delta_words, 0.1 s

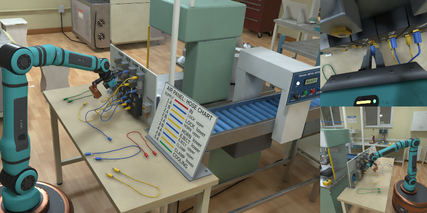R -210 875 1945, 40 87 29, 49 7 -87, 12. Camera 984, 2 44 90, 100 -5 0

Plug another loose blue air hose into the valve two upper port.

R right 11 down 2 away 7 tipaway 1 tipright 1 close 12
